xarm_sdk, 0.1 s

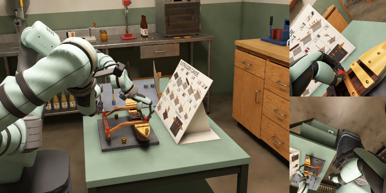R 339 -386 381, 34 93 -15, -28 -5 -96, 20, tips 13 23 105, 20 56 106, 5 56 105. L 541 113 103, 0 0 -100, -100 0 0, 7, tips 13 -30 104, 20 -50 105, 5 -49 105. Base. Camera 318 -1127 626, 17 93 -32, 98 -19 -5
right.set_servo_cartesian([339.3, -385.7, 381.5, -98.9, 14.0, -22.4])
right.set_gripper_position(210)
right.move_thumb(12.8, 23.0, 104.6)
right.move_index(19.8, 55.5, 105.5)
right.move_middle(5.4, 55.6, 105.4)
left.set_servo_cartesian([540.6, 112.8, 103.5, 179.7, 0.1, -89.7])
left.set_gripper_position(73)
left.move_thumb(13.1, -30.3, 104.2)
left.move_index(19.7, -50.4, 105.4)
left.move_middle(5.1, -49.4, 105.1)
base.move(0.0, 0.0, 0.0)

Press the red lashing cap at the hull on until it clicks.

right.set_servo_cartesian([339.2, -385.8, 381.5, -98.9, 14.0, -22.4])
right.move_thumb(12.4, 23.6, 104.2)
right.move_index(19.8, 55.6, 105.5)
right.move_middle(5.7, 55.5, 106.0)
left.set_servo_cartesian([540.6, 112.8, 105.5, 179.7, 0.1, -89.7])
left.set_gripper_position(0)
left.move_thumb(13.8, -39.0, 101.3)
left.move_index(18.7, -44.3, 103.6)
left.move_middle(5.0, -44.9, 103.2)
base.move(0.0, -0.1, 0.0)
